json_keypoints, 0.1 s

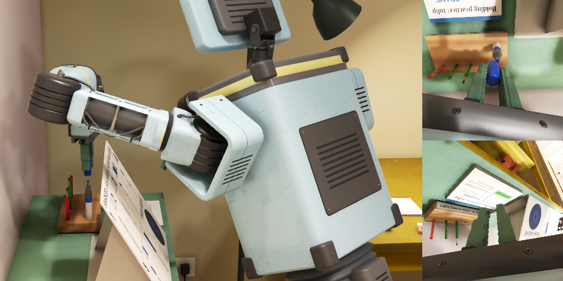R 464 -36 119, -15 62 -77, -97 -24 0, 13. L 492 237 181, 0 0 -100, -56 83 0, 18. Base. Camera -867 1301 762, 63 -72 -29, -75 -66 3
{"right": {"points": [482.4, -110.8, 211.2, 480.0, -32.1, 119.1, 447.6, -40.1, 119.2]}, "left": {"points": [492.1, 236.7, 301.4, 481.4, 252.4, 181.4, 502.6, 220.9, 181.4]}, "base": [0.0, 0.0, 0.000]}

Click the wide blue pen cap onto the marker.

{"right": {"points": [482.5, -111.1, 211.3, 480.1, -32.5, 119.2, 447.7, -40.4, 119.3]}, "left": {"points": [486.0, 240.1, 299.3, 479.5, 248.6, 179.4, 490.4, 231.8, 179.3]}}
